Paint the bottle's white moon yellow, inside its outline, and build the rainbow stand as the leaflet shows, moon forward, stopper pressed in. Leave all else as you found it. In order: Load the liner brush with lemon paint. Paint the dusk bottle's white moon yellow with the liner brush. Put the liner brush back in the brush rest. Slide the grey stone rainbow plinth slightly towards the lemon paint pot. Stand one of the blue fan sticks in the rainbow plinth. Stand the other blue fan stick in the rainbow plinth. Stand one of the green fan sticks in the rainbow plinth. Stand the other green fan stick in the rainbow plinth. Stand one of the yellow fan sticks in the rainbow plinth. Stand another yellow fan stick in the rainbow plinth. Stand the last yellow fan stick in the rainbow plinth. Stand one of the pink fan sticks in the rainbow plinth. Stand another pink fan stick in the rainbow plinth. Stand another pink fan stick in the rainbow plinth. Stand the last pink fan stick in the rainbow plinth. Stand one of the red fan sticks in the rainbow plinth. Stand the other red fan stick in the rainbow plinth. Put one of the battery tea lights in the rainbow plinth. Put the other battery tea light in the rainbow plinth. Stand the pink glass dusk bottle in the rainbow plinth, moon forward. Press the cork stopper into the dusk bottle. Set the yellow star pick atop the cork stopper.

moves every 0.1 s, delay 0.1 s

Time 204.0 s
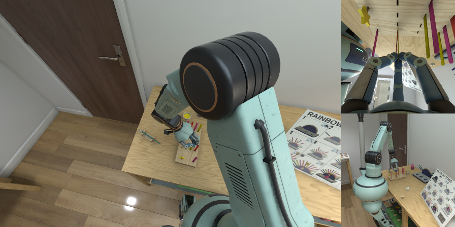C557 R531660308557580480560476576002t500492648i507505648m492505648e522534286 E512557

Rt500503498
hold
hold
hold
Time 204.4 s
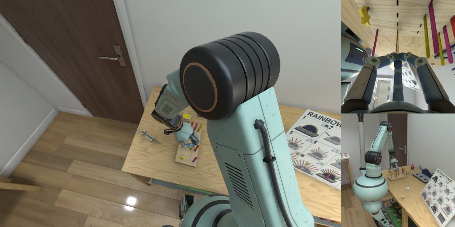C557 R531660308557580480560476576001t500491647i507504647m493504646e522534286 E512557

R501491500
R501483501
R501481501
R502484500
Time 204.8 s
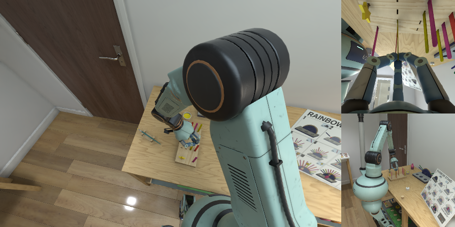C557 R532656308557580481560476576001t500491647i507504647m493504646e524532284 E512557

R501490500i498497498
hold
hold
hold
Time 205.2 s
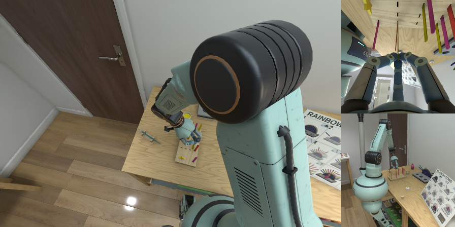C557 R532652308557580480560476576001t500491647i507504647m493504646e525529282 E512557

hold
hold
hold
hold
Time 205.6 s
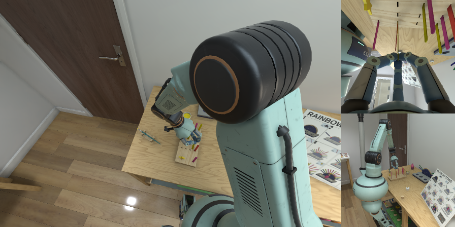C557 R532652308557580480560476576001t500491647i507504647m493504646e525529282 E512557

hold
hold
hold
R505493511496494502500
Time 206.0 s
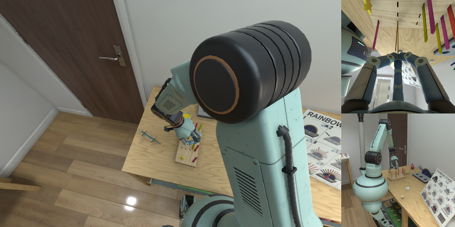C557 R532652308557580480560476576001t500491647i507504647m493504646e525529282 E512557

R511485522491487505500
R515480530488480508500
R517479533486476510500
R517478535485474510500
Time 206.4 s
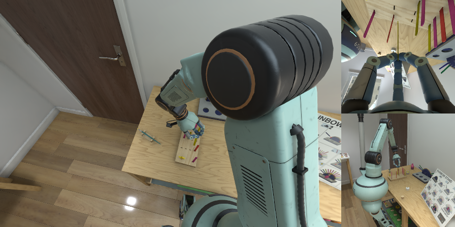C557 R536647316554582481547489587001t500491647i507504647m493504646e530527282 E512557

R515480534485472510500
R512483531486472509500
R511486530487472509500
R510488529487472509500
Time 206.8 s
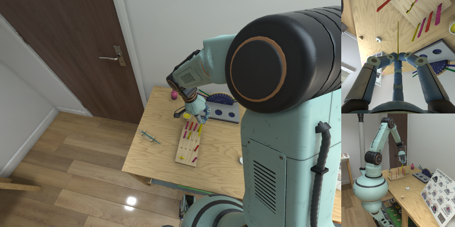C557 R542638331548586483509515599001t500491647i507504647m493504646e537526283 E512557

R508490527488472509500
R506492525488471508500
R506493525488470508500
R504495525489470509500
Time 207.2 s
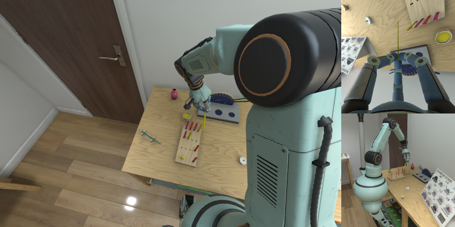C557 R545634343543589485466531589001t500491647i507504647m493504646e541527285 E512557

R503497525489471509500
R503499525490471508500
R502501525491470508500
R501502524491470508500
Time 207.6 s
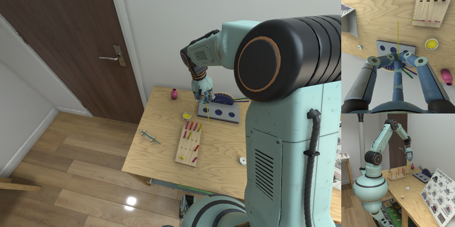C557 R546632353537592487432536564001t500491647i507504647m493504646e543530289 E512557

R500503525491469507500
R500506526492469507500
R499507526493469507500
R498508527493469508500
